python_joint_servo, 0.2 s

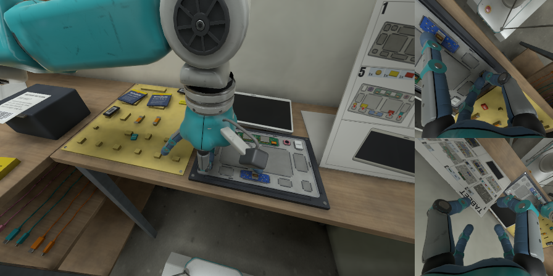R joints 117 52 -85 98 110 -102 -23, 441 -182 382, 10 -26 -96, 1 97 -26, 60, tips 0 -37 123, 36 0 123, 0 36 123, -36 0 123. L joints 53 23 -68 110 56 -98 89, 323 54 22, 0 0 -100, -100 1 0, 0, tips 0 6 123, 88 0 115, 0 -7 123, -86 0 117. Torso joints 429. Base. Head 13 46. Camera 156 18 259, 68 16 -72, 22 -97 0
right.servo_j([2.045, 0.914, -1.475, 1.705, 1.912, -1.782, -0.395])
right.gripper.move(0.060)
right.move_thumb(0.000, -0.037, 0.123)
right.move_index(0.036, 0.000, 0.123)
right.move_middle(0.000, 0.036, 0.123)
right.move_ring(-0.036, 0.000, 0.123)
left.servo_j([0.919, 0.410, -1.190, 1.925, 0.979, -1.713, 1.545])
left.gripper.move(0.000)
left.move_thumb(0.000, 0.006, 0.123)
left.move_index(0.088, 0.000, 0.115)
left.move_middle(0.000, -0.007, 0.123)
left.move_ring(-0.086, 0.000, 0.117)
torso.move(0.429)
base.move(0.000, 0.000, 0.000)
head.move(0.227, 0.797)

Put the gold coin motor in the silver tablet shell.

right.move_thumb(0.000, -0.036, 0.123)
right.move_index(0.037, 0.000, 0.123)
right.move_middle(0.000, 0.037, 0.123)
right.move_ring(-0.037, 0.000, 0.123)
left.move_thumb(0.000, 0.004, 0.122)
left.move_index(0.091, 0.000, 0.112)
left.move_middle(0.000, -0.004, 0.121)
left.move_ring(-0.087, 0.000, 0.116)
head.move(0.224, 0.795)
